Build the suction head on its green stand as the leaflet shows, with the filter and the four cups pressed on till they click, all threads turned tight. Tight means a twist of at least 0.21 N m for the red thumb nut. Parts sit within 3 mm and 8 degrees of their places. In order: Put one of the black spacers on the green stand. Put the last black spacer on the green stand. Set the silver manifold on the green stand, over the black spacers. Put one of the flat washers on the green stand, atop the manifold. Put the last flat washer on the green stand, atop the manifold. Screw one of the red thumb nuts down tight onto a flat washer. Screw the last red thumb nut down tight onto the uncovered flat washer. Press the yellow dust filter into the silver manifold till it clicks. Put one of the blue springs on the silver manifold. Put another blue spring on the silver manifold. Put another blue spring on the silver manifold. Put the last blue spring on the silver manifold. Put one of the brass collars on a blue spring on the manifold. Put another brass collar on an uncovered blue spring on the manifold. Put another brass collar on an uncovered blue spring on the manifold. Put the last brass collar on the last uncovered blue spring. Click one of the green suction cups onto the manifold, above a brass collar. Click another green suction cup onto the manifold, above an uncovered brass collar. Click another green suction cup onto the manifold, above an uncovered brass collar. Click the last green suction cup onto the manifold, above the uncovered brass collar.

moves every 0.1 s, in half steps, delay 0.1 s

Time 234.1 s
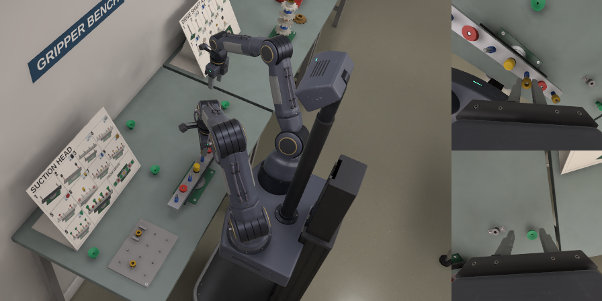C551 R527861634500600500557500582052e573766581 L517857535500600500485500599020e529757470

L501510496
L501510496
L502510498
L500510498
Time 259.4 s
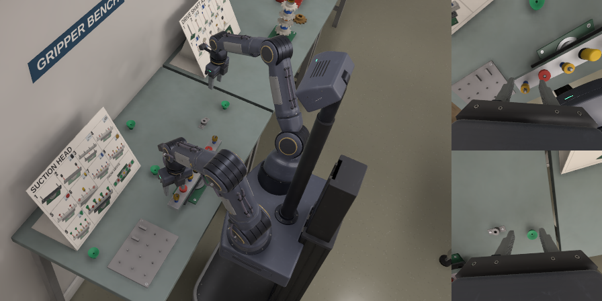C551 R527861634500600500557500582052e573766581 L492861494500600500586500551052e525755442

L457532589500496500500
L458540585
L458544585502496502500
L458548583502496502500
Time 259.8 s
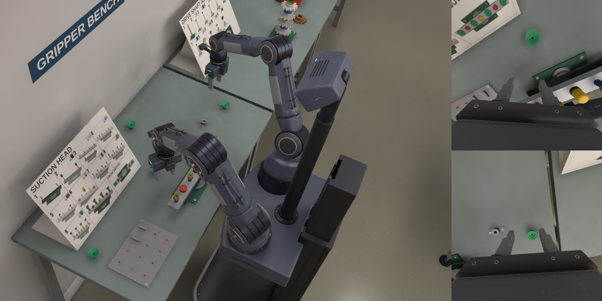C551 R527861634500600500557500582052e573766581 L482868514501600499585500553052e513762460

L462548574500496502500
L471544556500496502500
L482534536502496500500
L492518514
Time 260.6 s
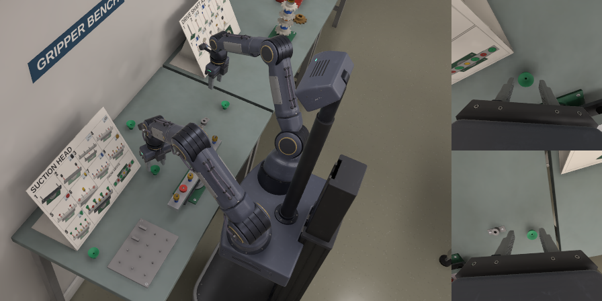C551 R527861634500600500557500582052e573766581 L472881532500600500582500557052e504774478

hold
L499514496
L499530494
L499530494
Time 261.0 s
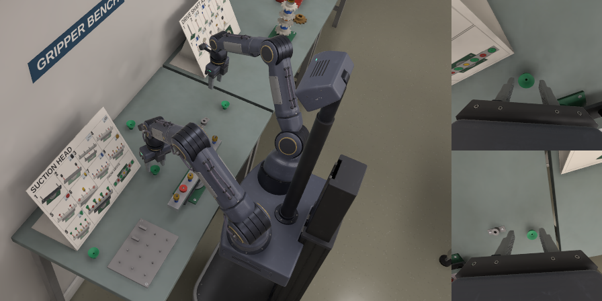C551 R527861634500600500557500582052e573766581 L472884532500600500582500557052e503776479

L502520498
L502510498
hold
hold
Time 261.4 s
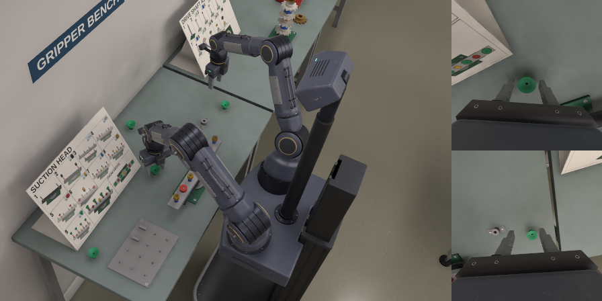C551 R527861634500600500557500582052e573766581 L472887532500600500582500557052e502777480

hold
L502498498500500500460
L502498498500500500460
L502498498500500500460
L502498498500500500460
L502500498502500500490
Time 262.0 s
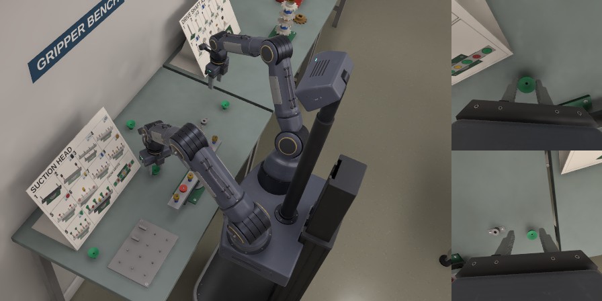C551 R527861634500600500557500582052e573766581 L472887532500600499582500557036e502777480

L500500498502500500490
L503488495500500500490
L509468492
L526448485
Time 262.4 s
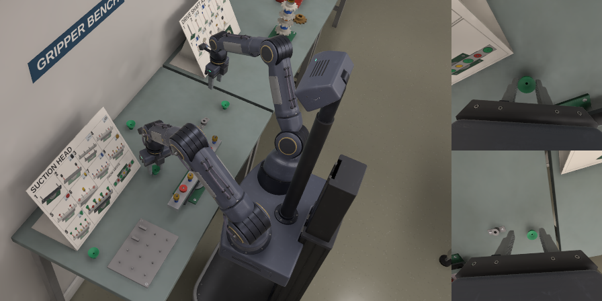C551 R527861634500600500557500582052e573766581 L473884531500600500582500557036e503775479

L546434472
L560428463
L566428458
L568430458
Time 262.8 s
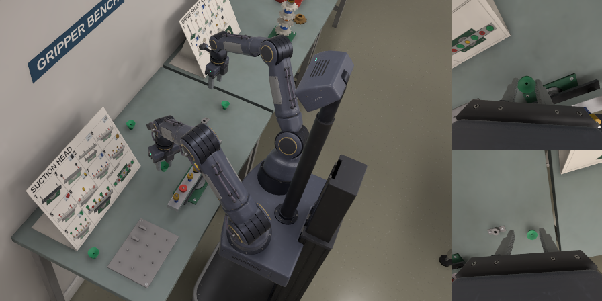C551 R527861634500600500557500582052e573766581 L483871525500600500582500557036e510766471

L570434457
L572438457
L572442457
L560458463
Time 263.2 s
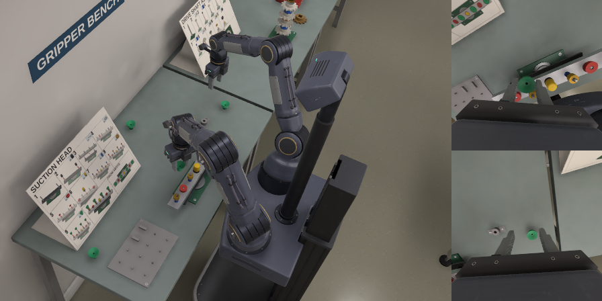C551 R527861634500600500557500582052e573766581 L498857516500600500582500557036e522757457

L546482472
L525500483
L511502492
hold
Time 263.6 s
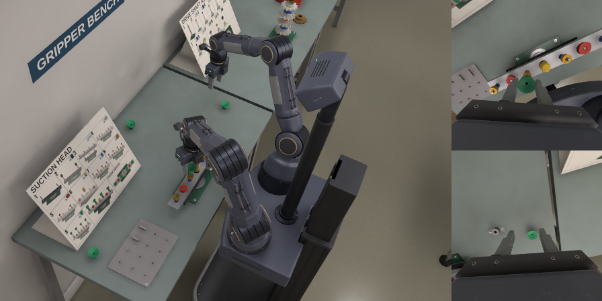C551 R527861634500600500557500582052e573766581 L506853511500600500582500557036e528754448

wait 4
L502500498
L502506500
L502510500
L500510498
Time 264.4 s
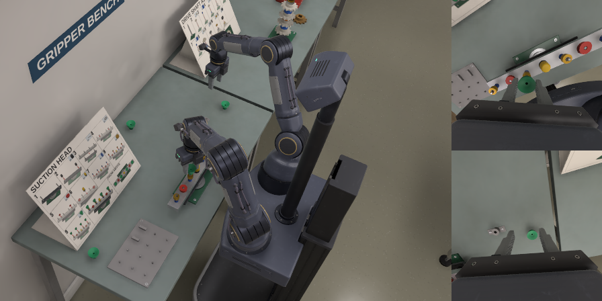C551 R527861634500600500557500582052e573766581 L506855512500600500582500557036e528754449

L500510498
L502510498
L502510498
L502510498
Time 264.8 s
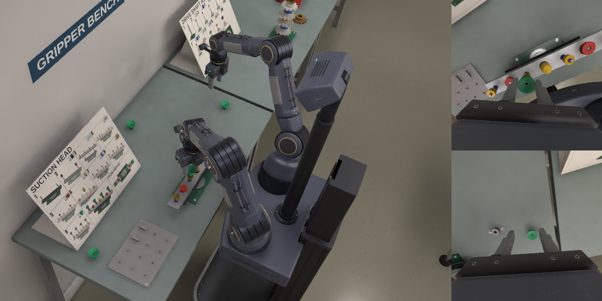C551 R527861634500600500557500582052e573766581 L506857512500600500582500557036e527754450

L502510498
L502516498
L500500498500500500500
L500498498
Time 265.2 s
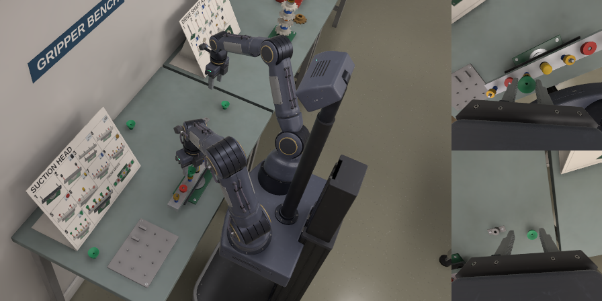C551 R527861634500600500557500582052e573766582 L506857511500600500582500557036e527754450

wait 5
L500496500
hold
hold
L502498498500500500500
hold
hold
hold
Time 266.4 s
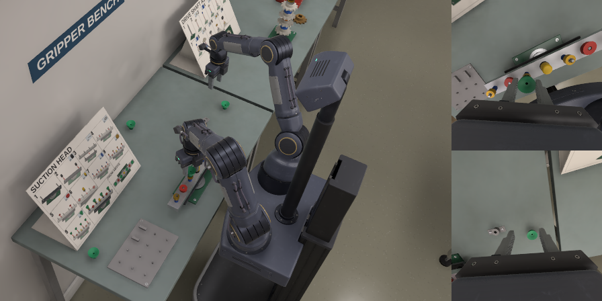C551 R527861634500600500557500582052e573766581 L506857511501600500582500557036e527754450

L502498498500500500516
hold
hold
hold
hold
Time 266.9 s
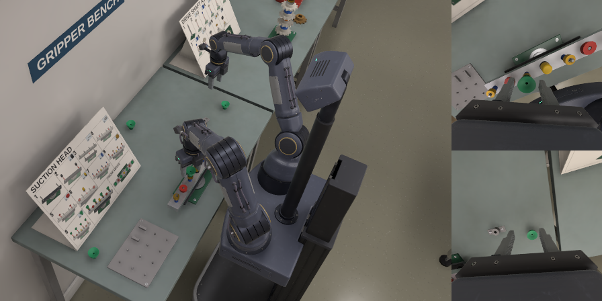C551 R527861634500600500557500582052e573766581 L506857511501600500582500557052e527754450

hold
L500492498
L500470498
L494458491
L477468474500498502500
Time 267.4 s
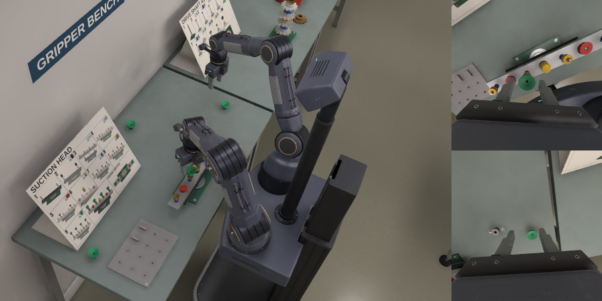C551 R527861634500600500557500582052e573766581 L506853511501600500582500557052e528754449

L454488457
L435504441500498500500
L424514428
L422520425500498500500
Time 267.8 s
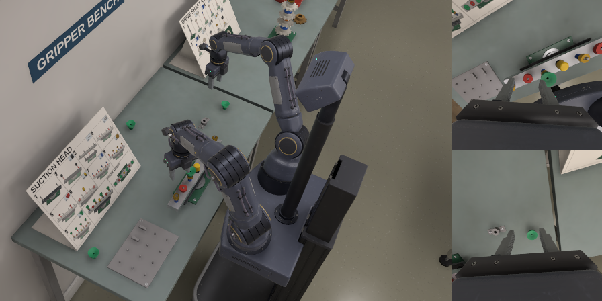C551 R527861634500600500557500582052e573766581 L494851501500600500581500558052e529754442

L422522427
L424524426
L422528425500498502500
L424528426
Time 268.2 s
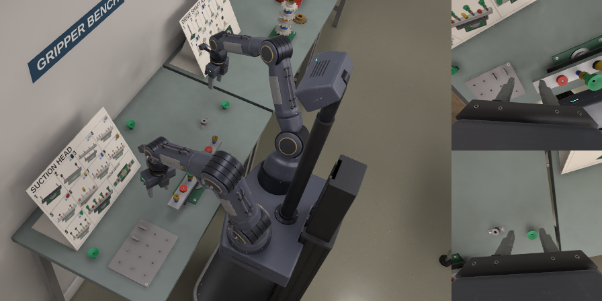C551 R527861634500600500557500582052e573766581 L477857485500600500581499559052e525755439

L422528428
L425530430498498500500
L424532426
L424530428500498502500
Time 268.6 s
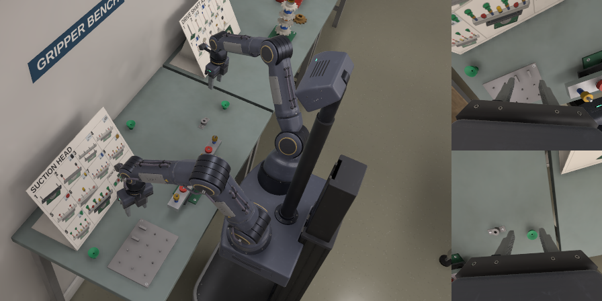C551 R527861634500600500557500582052e573766581 L459864469501600500580500560052e517759439

L425532430
L422534428
L425536430
L427538432500498502500
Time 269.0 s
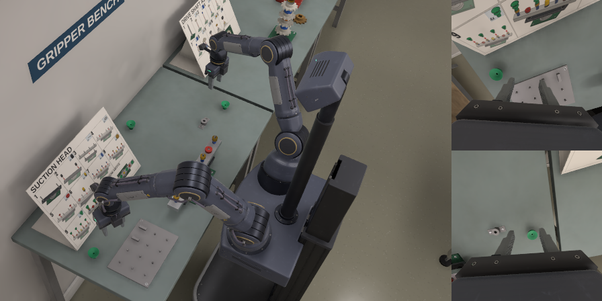C551 R527861634500600500557500582052e573766581 L440872451500600500580500560052e503769437

L434536439500496502500
L451532452
L470524471
L488510488
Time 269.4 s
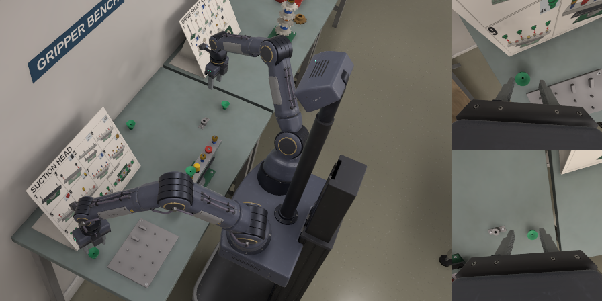C551 R527861634500600500557500582052e573766581 L429880441500600501579499562052e494777435

hold
L502498502
hold
hold
hold
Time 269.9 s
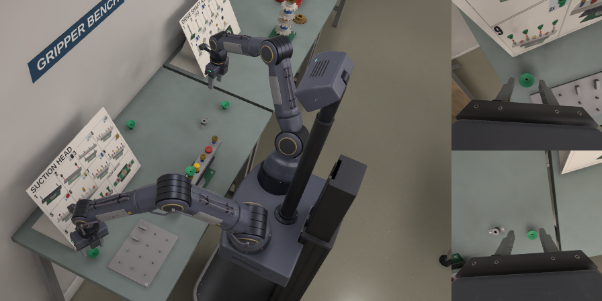C551 R527861634500600500557500582052e573766581 L428880440500600500579500562052e494778435

hold
hold
L502496502
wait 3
L504518497
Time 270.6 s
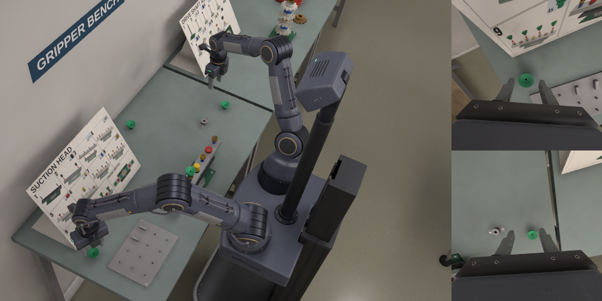C551 R527861634500600500557500582052e573766581 L428880441500600500579500562052e494778435

L505536493
L505534495
L504522497
hold
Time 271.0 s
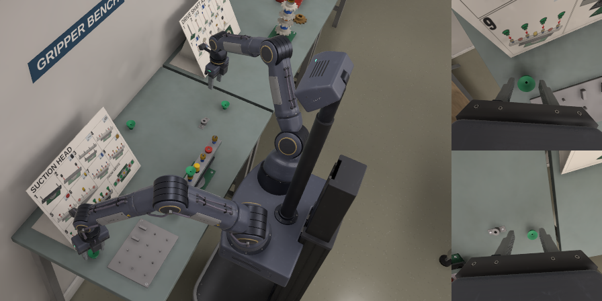C551 R527861634500600500557500582052e573766581 L429887440500600500579500562052e492780435

L502502500
hold
hold
L502498500500498500460
L502498500500498500460
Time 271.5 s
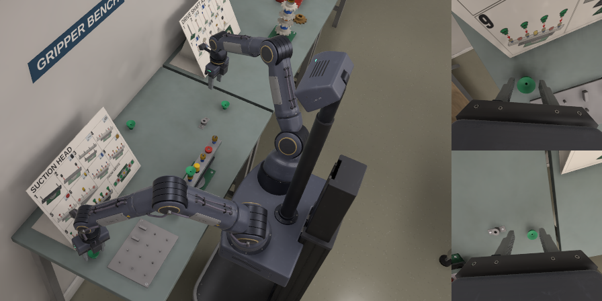C551 R527861634500600500557500582052e573766581 L429887440500600500578500562052e491781435

L502498500500500500460
hold
hold
L502498498500500500462
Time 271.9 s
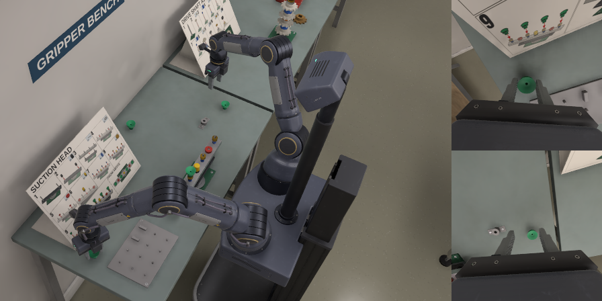C551 R527861634500600500557500582052e573766581 L429887440500600500578500562036e491781435

L502496500
L507484503
L516468509
L539460526
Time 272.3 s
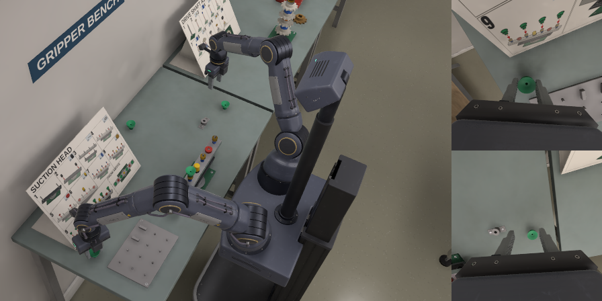C551 R527861634500600500557500582052e573766581 L430884441500600500578500562036e493778435

L560456542
L572456552
L579456555
L579458555
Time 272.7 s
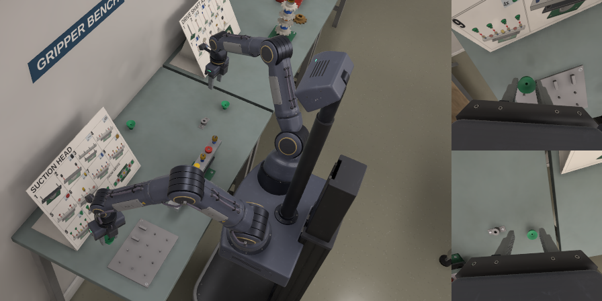C551 R527861634500600500557500582052e573766581 L445874452499600500578500562036e505767437

L581458557
L579460557
L582460559
L583462558
